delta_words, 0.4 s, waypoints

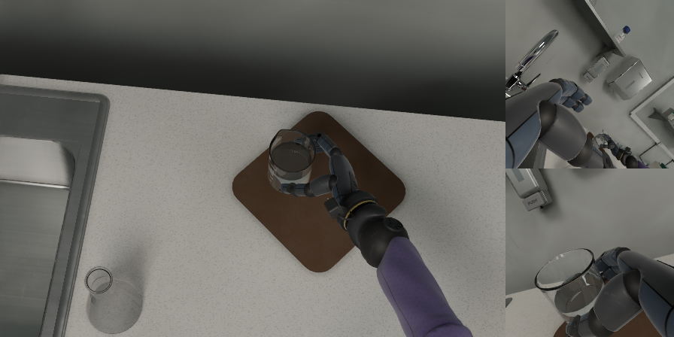R 69 1204 530, -82 48 31, 35 1 94, 61, tips 16 3 106, 26 79 107, 7 79 107. L -440 977 244, 100 1 7, 7 0 -100, 83, tips 17 11 104, 26 -92 107, 7 -92 107. Camera 1291, 0 92 40, 100 0 0

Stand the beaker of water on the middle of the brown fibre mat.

R right 44 down 18 near 9 ccw 2 close 14t503531496i500478497m500488499 L right 0
